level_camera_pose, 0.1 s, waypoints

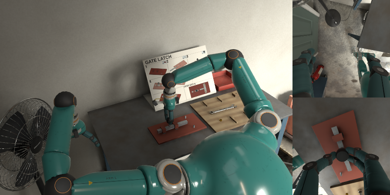R 62 866 1081, -1 100 2, -12 -2 99, 21, tips 0 -19 144, 12 19 146, -12 20 146. L -309 736 754, 0 100 0, 86 0 51, 126, tips 0 75 145, 12 -74 147, -12 -74 147. Base. Camera 942, -4 55 83, 100 7 0
R515716520499600502488498599021t500500500i500500500m500500500 L423684438500600500586500551126t500500500i500500500m500500500 B500500500

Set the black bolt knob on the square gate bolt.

R515716520500600502557499582007t500528486i500475489m500474488
